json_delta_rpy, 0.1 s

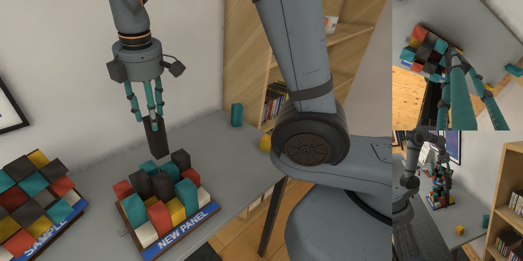R 542 205 274, 15 -5 -99, 95 -27 16, 52. Base. Camera 89 398 557, 65 -50 -57, -63 -77 -5

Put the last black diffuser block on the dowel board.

{"arm": {"position": {"x": -0.2, "y": -0.6, "z": -7.2}, "grip": 0.25}}
